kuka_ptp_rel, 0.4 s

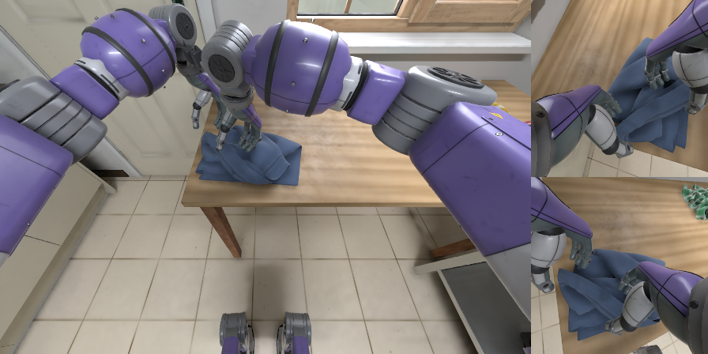R joints 115 9 -81 84 72 -94 122, 525 87 881, -25 44 -86, 63 -60 -49, 62, tips 15 8 124, 21 85 125, 4 85 125, -13 86 122. L joints 111 23 -66 53 79 -95 -20, 608 164 879, -41 30 -86, -54 68 49, 62, tips 15 -9 124, 21 -85 125, 4 -85 125, -13 -86 122. Torso joints 344. Base. Head 0 54. Camera 182 0 1213, 58 0 -81, 0 -100 0

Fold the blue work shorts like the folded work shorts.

R: PTP_REL {A1 -1.60, A2 0.03, A3 -0.82, A4 -0.16, A5 -1.44, A6 1.30, A7 0.01}
R: GRIP(62.4)
L: PTP_REL {A1 -1.49, A2 -0.09, A3 -0.09, A4 -0.22, A5 -0.65, A6 1.42, A7 -0.42}
L: GRIP(61.9)
